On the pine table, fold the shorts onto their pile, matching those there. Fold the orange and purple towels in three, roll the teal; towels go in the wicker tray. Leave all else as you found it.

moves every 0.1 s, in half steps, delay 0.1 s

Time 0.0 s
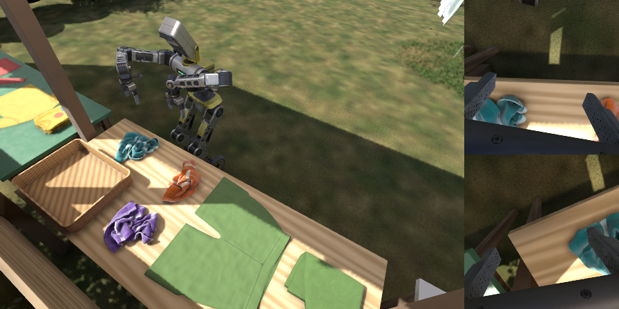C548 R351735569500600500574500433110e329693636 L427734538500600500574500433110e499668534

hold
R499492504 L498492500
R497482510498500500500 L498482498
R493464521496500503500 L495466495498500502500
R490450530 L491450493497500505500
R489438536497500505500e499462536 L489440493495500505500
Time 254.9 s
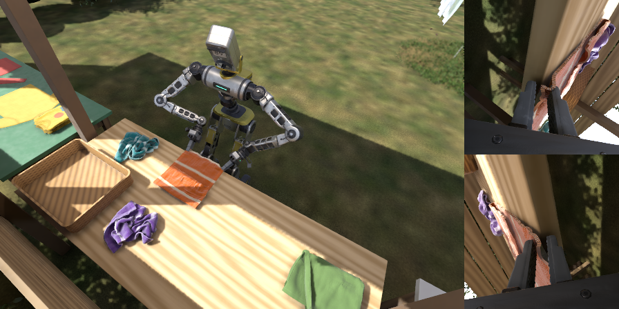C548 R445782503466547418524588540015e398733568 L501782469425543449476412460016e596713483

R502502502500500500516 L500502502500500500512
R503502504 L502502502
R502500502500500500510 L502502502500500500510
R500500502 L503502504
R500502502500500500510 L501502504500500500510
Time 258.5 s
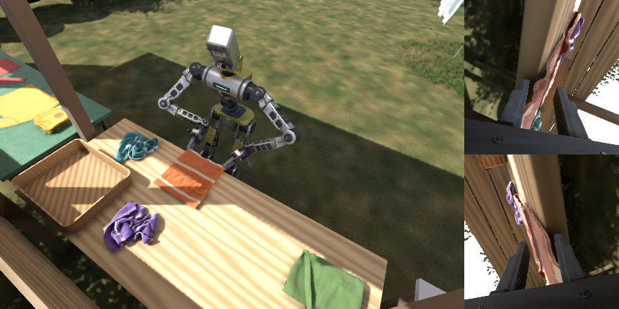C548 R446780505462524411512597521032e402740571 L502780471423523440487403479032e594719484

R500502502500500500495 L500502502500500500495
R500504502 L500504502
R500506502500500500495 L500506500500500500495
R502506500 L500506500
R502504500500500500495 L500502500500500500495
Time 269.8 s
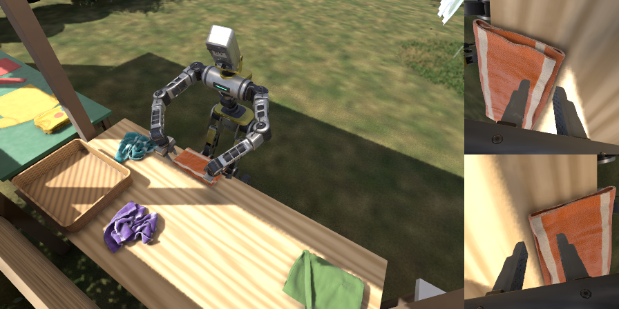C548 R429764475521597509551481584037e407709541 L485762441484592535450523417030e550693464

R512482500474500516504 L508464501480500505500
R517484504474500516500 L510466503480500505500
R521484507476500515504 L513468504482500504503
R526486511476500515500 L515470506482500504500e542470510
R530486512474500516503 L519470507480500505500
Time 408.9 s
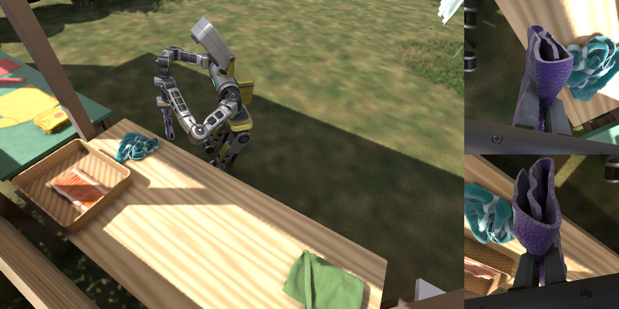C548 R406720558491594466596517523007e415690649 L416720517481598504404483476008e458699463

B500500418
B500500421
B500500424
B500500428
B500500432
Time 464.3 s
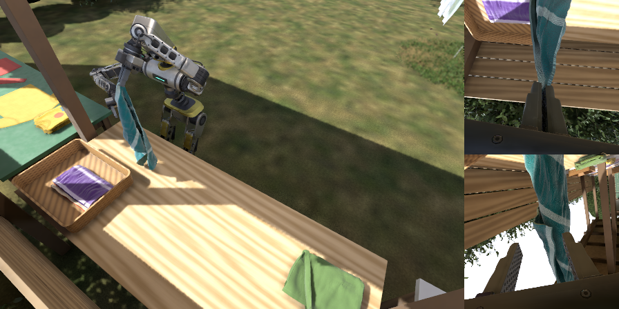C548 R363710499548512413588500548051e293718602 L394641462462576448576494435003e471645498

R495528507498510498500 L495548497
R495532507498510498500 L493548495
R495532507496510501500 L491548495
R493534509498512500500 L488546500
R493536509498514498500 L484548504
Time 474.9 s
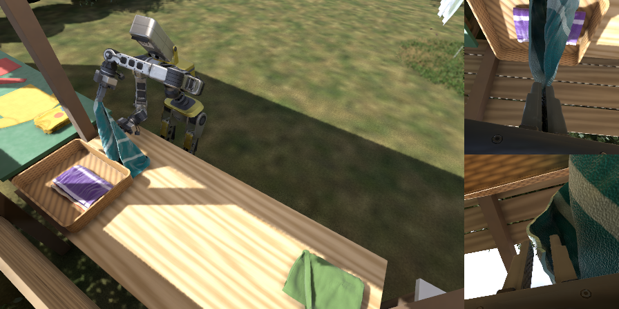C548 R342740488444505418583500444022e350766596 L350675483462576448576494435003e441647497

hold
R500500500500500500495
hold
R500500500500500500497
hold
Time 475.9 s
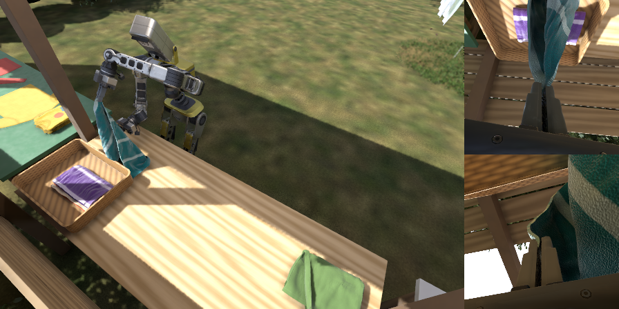C548 R342740488444505418583500443003e350766596 L350675483462576448576494435003e441647497

R502500500500500500505
hold
hold
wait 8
R498492502504496501500 L508496497500504498500
R496482503509494505500 L515490494500508498500
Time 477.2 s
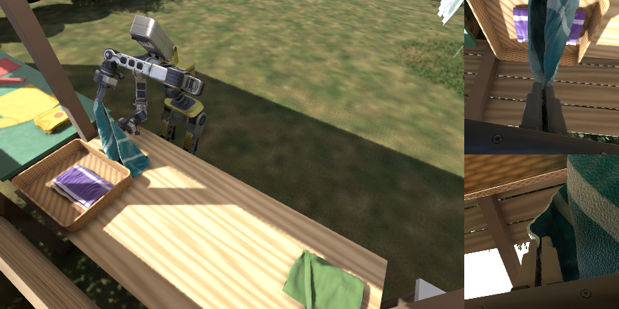C548 R342740488444505417583500444003e351766596 L350675483461576448576494435003e441647497

R497470505513490506500 L525484490499514496500
R497460505515484508500e458488486 L531482488497518494500
R495452507520482511500 L537480487497520494500
R493450507522480513500 L539478487499522494500
R495448507522480513500 L539476487499524492500
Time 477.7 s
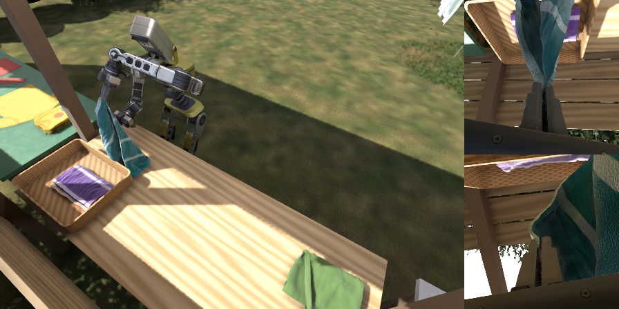C548 R341729489455515412589516458003e340762591 L359670479457578454563490423003e451649493

R497446506522480513500 L539478487497524492500
R497446506522480511500 L537476489497524492500
R497446508522480511500 L537478489497524494500
R497446508522480513500 L537478491497524494500e536504497
R497444510522480513500 L537478491497524496500e536504499
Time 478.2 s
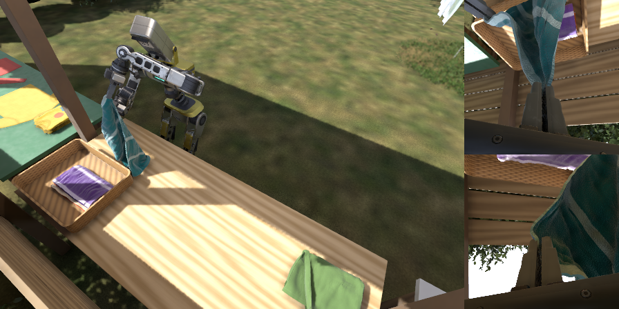C548 R340714491470528409592533479003e328752580 L369664476452579462543484411003e461651492

R498444512522480511500 L535476493498522498500
R500444514522480511500 L536478495500522498500
R502442514522480513500 L536478495498522498500
R502442516522480513500 L536478495498524498500
R502442518522480511500e470422456 L536480497498524498500
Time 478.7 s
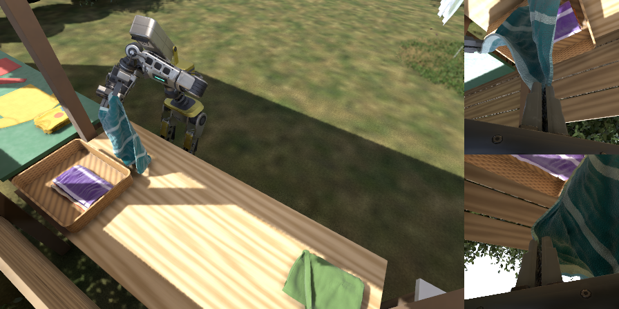C548 R340699495482544412589545504003e320737567 L379658475446580472523482404003e469654491

R504442518522480511500e457408468 L536480497498522498500
R505440520522480513500e453398478 L536480499498522498500
R505440520522480513500e456394488 L535480501498522498500
R509442519524480511500e463394493 L532482500498522498500
R510442517522480511500e471396498 L530482500498524500500
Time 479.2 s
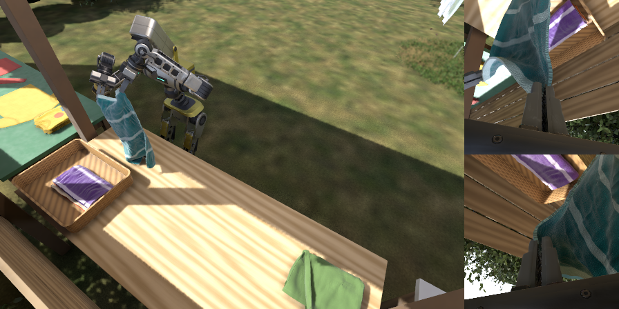C548 R341685500490558419582551527003e311716562 L388653475443580481505480402003e474656491

R510442515522480511500e476398505 L530484500496524501500
R512442514520480511500e485400508 L530482500492524501500e510504499
R512440514519482509500e491402511 L529484502488526502500e516508502
R512442516519482509500e498404514 L529486502488528504500e518510501
R512440516519482509500e504406518 L529484502488526504500
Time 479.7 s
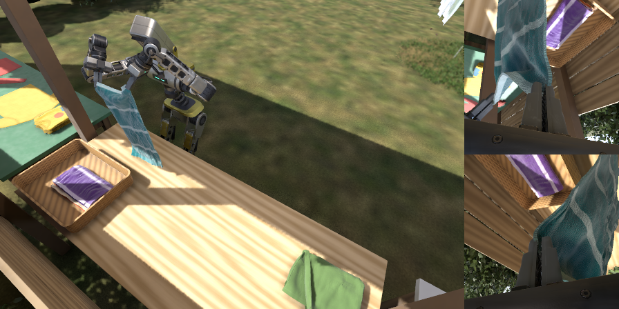C548 R344667504497574432569551552003e306683564 L396649475438578490480472406003e479659491

R514442516518482512500e511408519 L527486502488526504500
R516442516518482512500e519412520 L525486503488526502500
R516442516517482510500e525416519 L525488503488526502500
R514444514517484510500e530422516 L523488505488526504500
R514450514516486510500e534432513 L521490503490524503500
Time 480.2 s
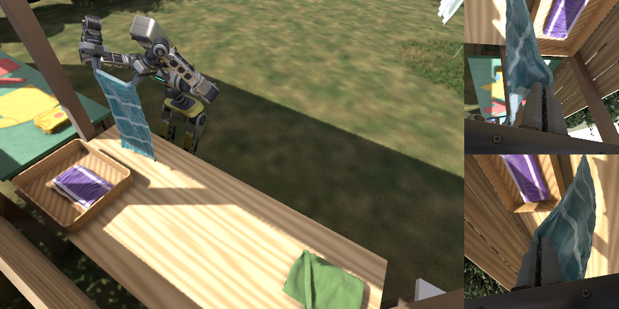C548 R348652509500584446554546571003e311660568 L403645475434575497460461417003e482660491

R514462510513488508500e530448512 L517492504492518501500
R509474507509492505500e524462511 L510494503494512501500
R503486504504496501500e511480507
hold
L500500500
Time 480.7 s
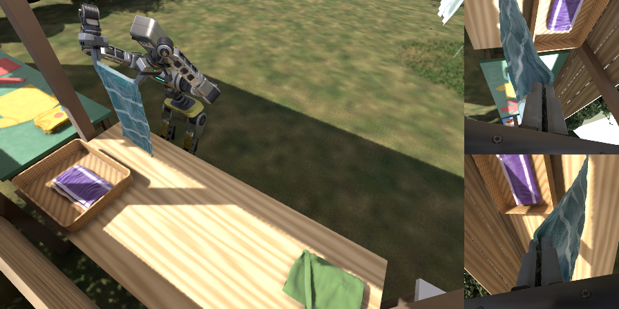C548 R350646510499588452548543577003e316651571 L405644476433574500452457423003e482661491

hold
hold
hold
hold
B500500498
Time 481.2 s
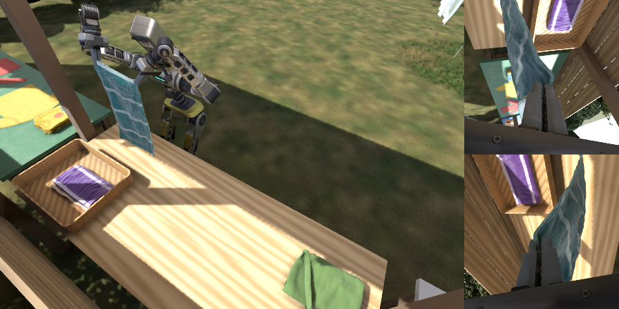C548 R350646510499588452548543577003e316651571 L406644476433574500453458423003e482661491

B499500493
B498500486
B497500478
B496500470
L498500500500502500500 B495500462
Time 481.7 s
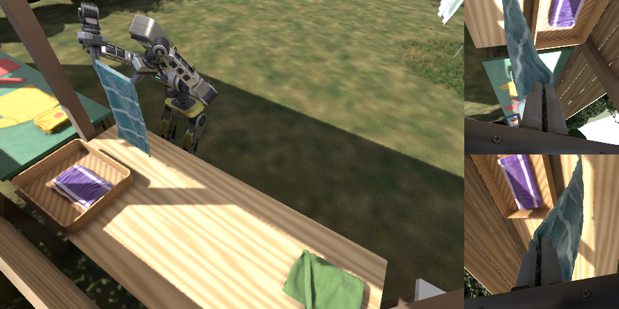C548 R346646514497588452551543574003e315652575 L400644477433574504449458425003e479661489

B494500455
R498498502 B493500449
L498500502 B492501444
B491501438
B490501432
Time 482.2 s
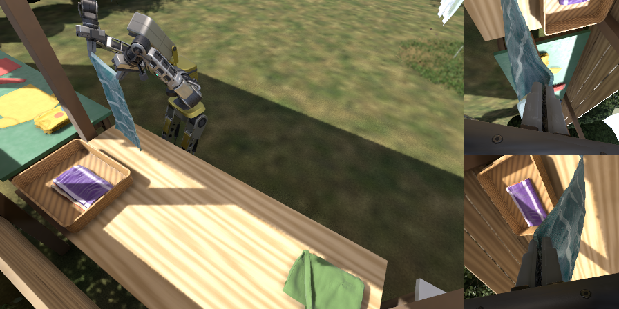C548 R335646532488588453564543564003e316651595 L381644485435574516436458436003e462661482

B490500428
B490500424
B489501421
R500500502 L500500500 B489501418
B489501417
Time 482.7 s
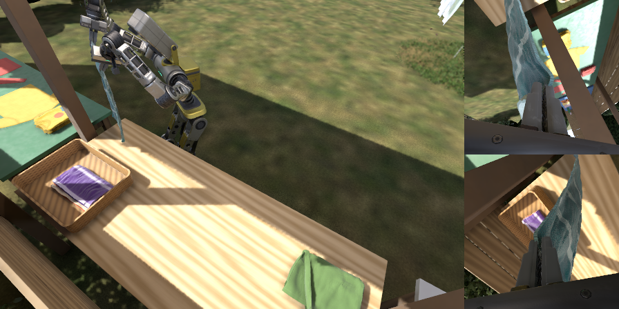C548 R324646564475588459581543541003e327651633 L354644506443574536419458459003e427661479

B488501416
B488501415
B488501415
R500500500 B489501416
B489501419
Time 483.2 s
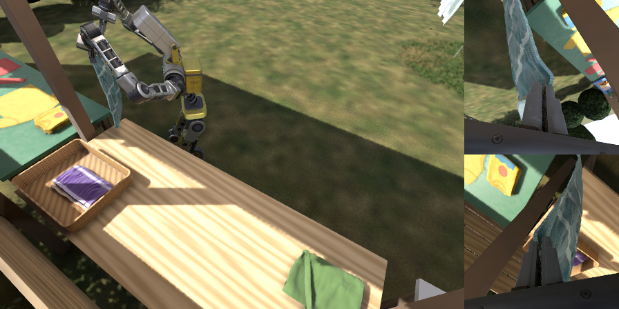C548 R324646596464588468589543517003e343652659 L336644532456574550411458484003e402661483

B489501421
B489501424
B490500428
B491500433
R500500498 B492501437
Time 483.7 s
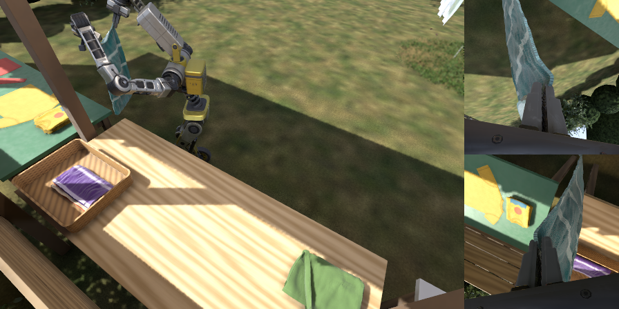C548 R332646626456588479590543491003e369652681 L326644561471574561410458509003e375661497

B492501443
B493500449
B494500456
L500500500 B495500462
B496500470
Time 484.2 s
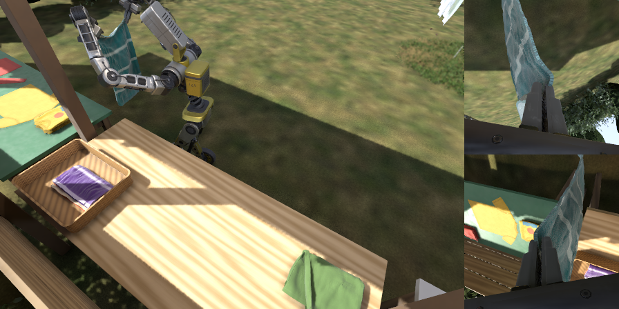C548 R343646645453588488587543474003e390652692 L324644582484574565413458527003e358661510

L499500496 B497500477
B498500485
R498500498 L500500498 B499500493
B496500498
B488500500
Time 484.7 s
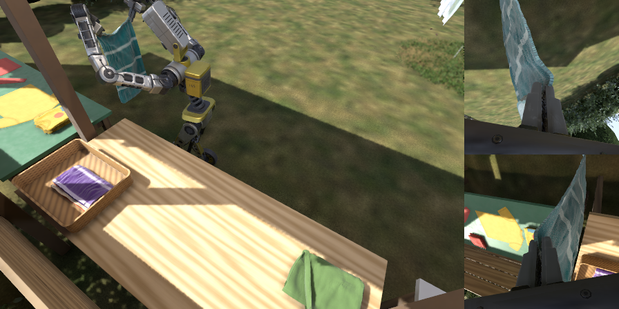C548 R347646650453588491585543468003e399652695 L324644589488574566415458532003e353661516

B477500501
B466500501
B456500500
B448500500
B441500500
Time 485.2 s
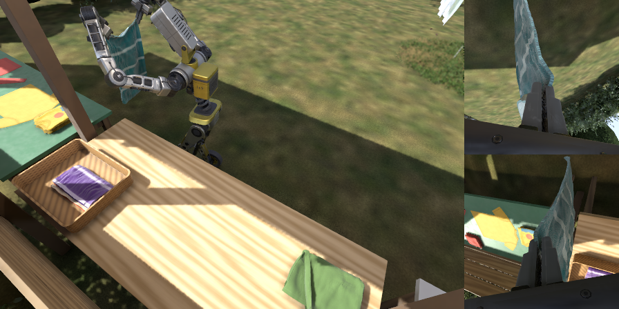C548 R362646644453588491585542469003e412652690 L339644583488574566415458532003e366661511

B436500500
B433500500
B432500501
B433500501
B436500500
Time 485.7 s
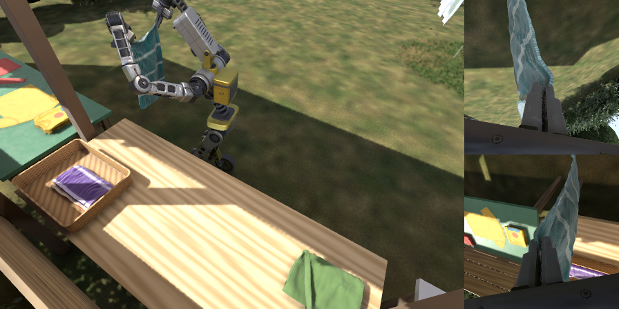C548 R398646631453588491585543469003e450652676 L376644569487574566415458532003e405661497

B441500500
L498500500 B447500500
R498500500 B454500500
B463500500
B473500501
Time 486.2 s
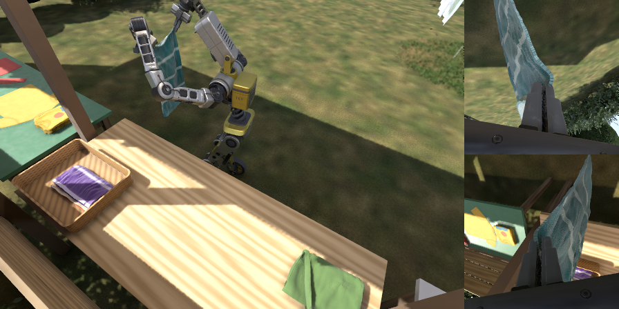C548 R422646622453588491585543469003e472651668 L400644561487574566415457532003e427661489

B484500500
B495500501
B500500505
B501500512
B500500520
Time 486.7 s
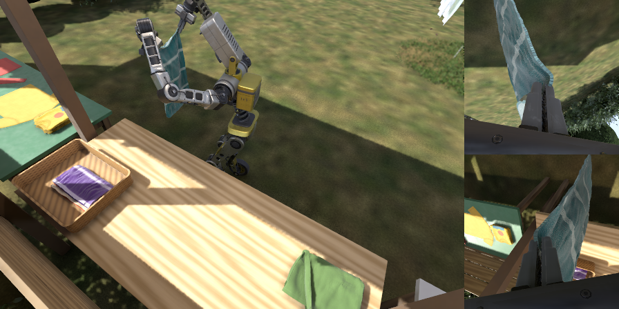C548 R427646620453588490585542470003e479651665 L405644558487574566415458531003e435661486

B500500527
R500500498 L502500498 B499500535
L500500498 B499500542
B500500548
L502500498500498500500 B500500554
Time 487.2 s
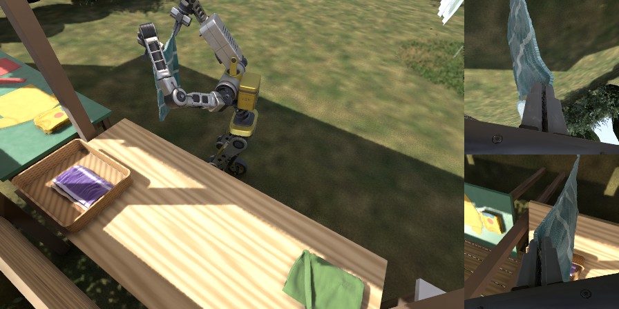C548 R422646607454588485588543480003e469651660 L408644543479574564412458520003e445661477

B500500560
R500500498500498500500 B500500566
B500500570
B500500574
B500500578
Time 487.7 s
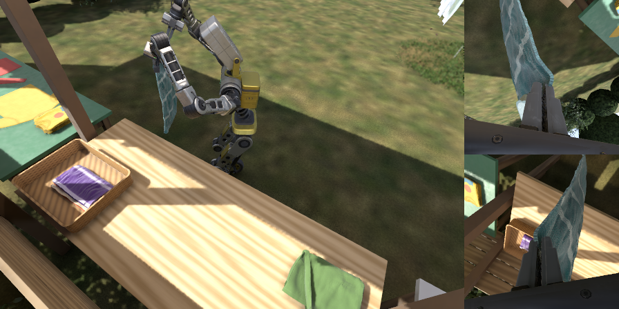C548 R416646582460588474591542502003e450651646 L418644517464574556409458498003e469661462

B500500581
B500500582
B500500584
B500500585
L502498498 B500500585
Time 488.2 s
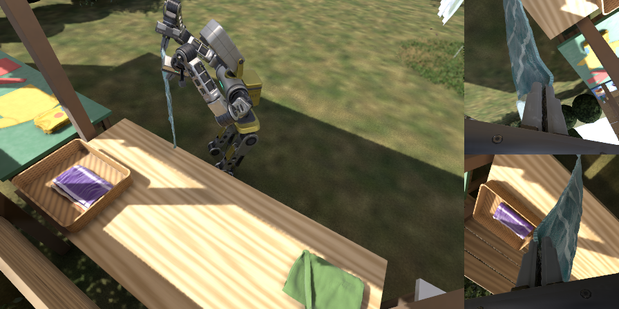C548 R418646547471588462585542532003e428651615 L442644486447574541415458468003e511661450

B500500584
L500500500 B500500583
B500500581
B500500578
B500500574
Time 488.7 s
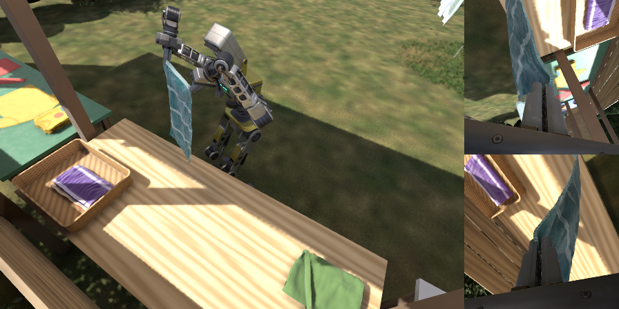C548 R429646519482588455572542554003e420651591 L468644467438574525427458446003e541661452

B500500571
B500500566
B500500561
B500500555
B500500549
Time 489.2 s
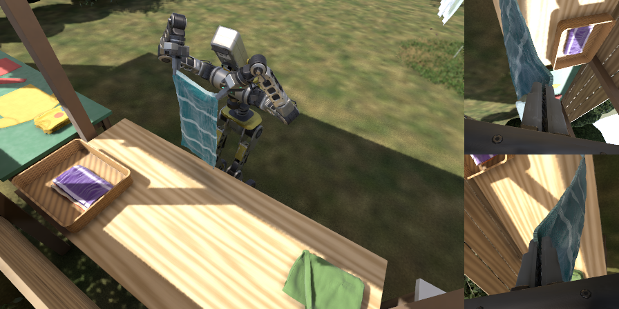C548 R446646497495588452555542572003e419651560 L498644457433574508444458428003e576661463

L498500500 B500500542
B500500536
B500500529
R498500502 B500500521
L498500500 B500500513
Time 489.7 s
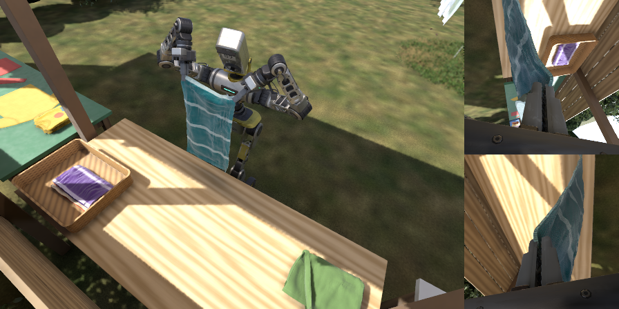C548 R456646488500588452546543578003e421652548 L512644455433574499454458422003e589661471

hold
hold
hold
hold
hold
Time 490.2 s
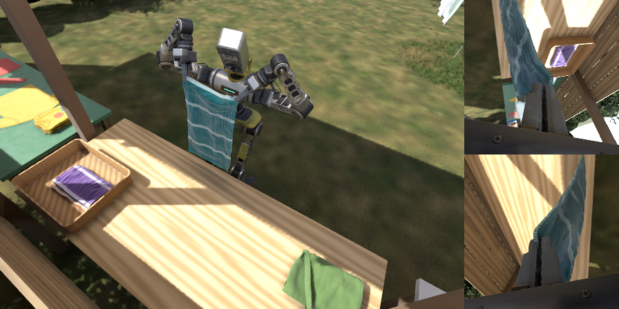C548 R456646488501588452545543578003e421652547 L513644455433574499454458422003e590661471

hold
hold
hold
hold
hold
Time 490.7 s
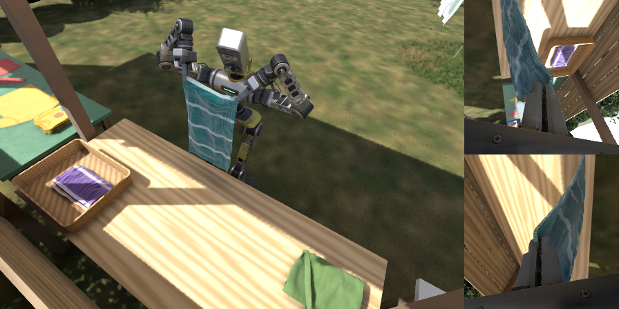C548 R457646488501588452545543578003e421652547 L513644455433574499454458422003e590661471

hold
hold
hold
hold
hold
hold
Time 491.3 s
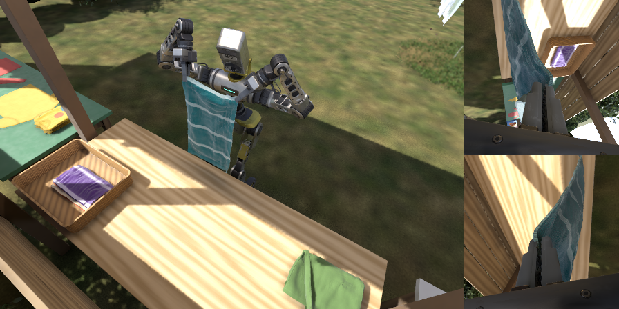C548 R457646488501588452545543578003e421652547 L513644455433574499454458422003e590661471

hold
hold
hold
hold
R495500493498500502500 L495500493498500500500
R490500485494500503500e495496509 L490500483494500503500
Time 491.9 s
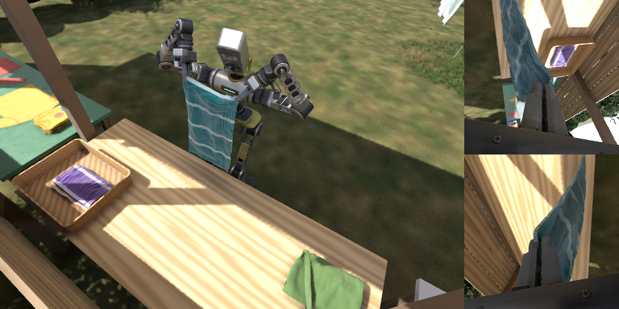C548 R456646487501587451545543578003e421652547 L513644454433574498454457422003e589661471

R482502474493500505500e494492515 L484502472491500505500
R478500469489500508500e493492519 L479502465489500506500
R472502461487502508500e492494515 L474502457487498506500
R470502460485502508500e491500509 L472504455485498506500
R470502458485502508500 L471504453485500506500
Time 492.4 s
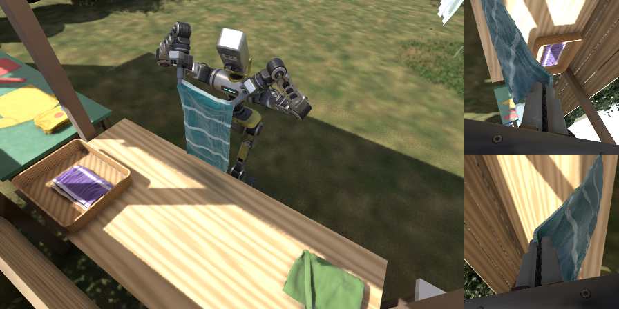C548 R450646478495582443543553573003e419650550 L507644445430570490457447427003e587662470

R470502458485500508500 L471504453485500506500
R470504458487500508500 L471504453485498508500
R470504458487502508500 L472504455485498508500
R472504457485502510500 L472504455485500506500
R472504457485502510500 L472504455485500506500
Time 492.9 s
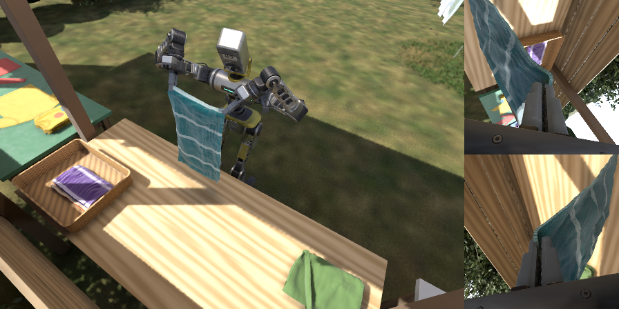C548 R443647468489575435540564566003e418653549 L500646434426565482460436434003e583664468

R470504460485502508500 L472504457485498508500
R468504460485500508500 L472504457483498508500e491506495
R470504460485500510500 L472506455483496506500e489504495
R470506458485500510500 L472504455483496506500e487506494
R470506458483500508500 L470506458483496508500e487510492
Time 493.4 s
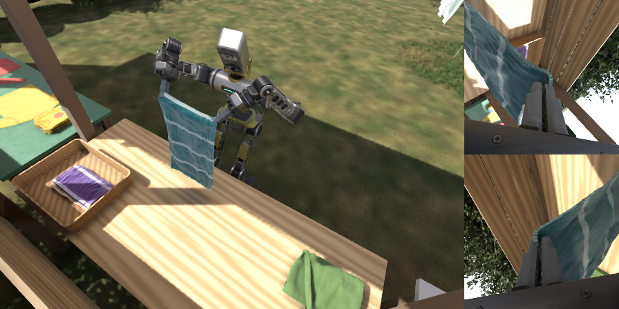C548 R435648457482564426534575557003e416657548 L492647422423557472466425444003e579665466

R468506458483500508500 L470508458483496508500e487512492
R468508458485500510500 L470508458485496508500e485512492
R468508458485500510500 L472508457485496508500e485510492
R468508458485500508500 L472508457483496506500
R468508460483500508500 L472508457483496506500
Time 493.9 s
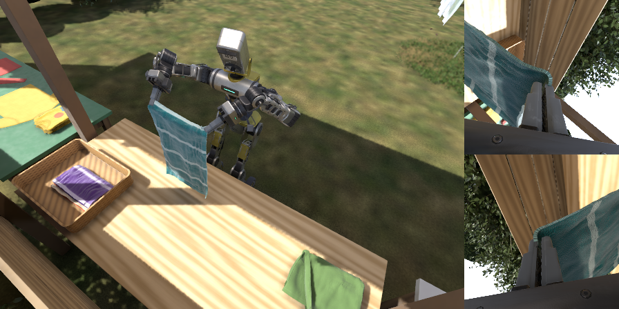C548 R426651444478550417527585544003e414663546 L483649409420545461473414456003e574669464

R470508460483500508500 L470508458483496508500
R470508460485500510500 L470508458483496508500
R470508460485500510500 L472508457483496508500
R470510460485502508500 L472508459485496508500
R470510460485502508500 L474508459485496506500
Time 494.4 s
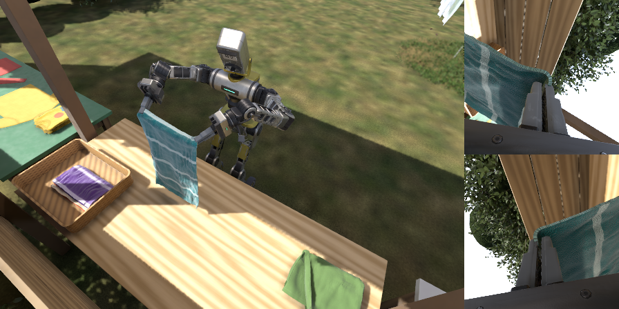C548 R417653433474536411519593532003e413668543 L475652398419533452481407468003e568673461

R470510460487500508500 L472510459485494506500
R470510460487500508500 L474510457487494506500
R472510459487500508500 L472512457489494506500
R472510459489500508500 L474510457489494506500
R472512459489500508500 L474510459487494506500
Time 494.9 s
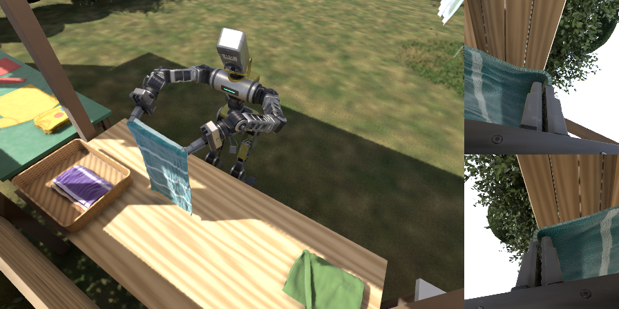C548 R410656422472525407513597522003e415673538 L468655387420523445487403478003e558676461

R472510459487500508500 L474510459487494508500
R472512459487500506500 L474510459487494508500
R475510463489502506500 L474510461489494506500
R477510467491502505500 L479508465491494505500
R482508474493500505500 L484508472492494503500
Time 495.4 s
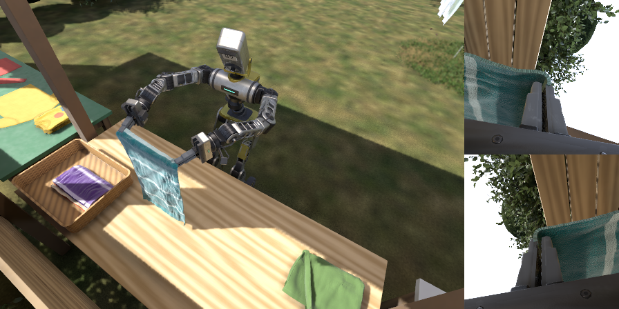C548 R403659412470513405507599512003e421677532 L461657377421513440493401488003e545678462

R487506482495500505500 L489506479494496503500
L495502491
R498500498
L502498498498500500500
R500498500
